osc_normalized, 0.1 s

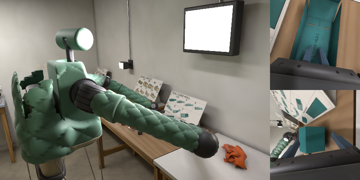R 795 -93 102, 37 82 -44, 20 -53 -82, 110. L 787 129 17, 1 -58 -82, -100 -2 0, 21. Base. Camera -207 -1162 832, 48 83 -27, 86 -51 -4

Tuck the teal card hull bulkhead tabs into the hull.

[0.011, 0.021, -0.015, 0.051, 0.047, -0.083, -1.00, 0.000, 0.000, 0.000, 0.000, 0.000, 0.000, 0.61, 0.000, 0.000, 0.000]
